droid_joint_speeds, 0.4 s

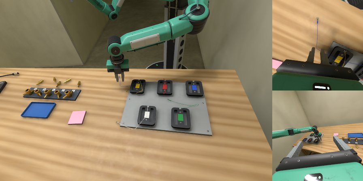R joints 25 29 7 114 -85 77 -26, 575 -233 404, 40 90 -15, 90 -42 -15, 110. L joints 63 29 -72 68 -112 79 84, 719 205 69, 7 -8 -99, -73 67 -11, 20. Torso joints 716. Camera 1005 723 586, -40 -55 -74, -71 70 -13

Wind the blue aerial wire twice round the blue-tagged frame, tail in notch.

[0.00, 0.00, 0.00, 0.00, 0.00, 0.00, 0.00, 0.00, 0.11, 0.05, -0.24, 0.09, 0.01, -0.09, -1.80, 0.82, 0.000]
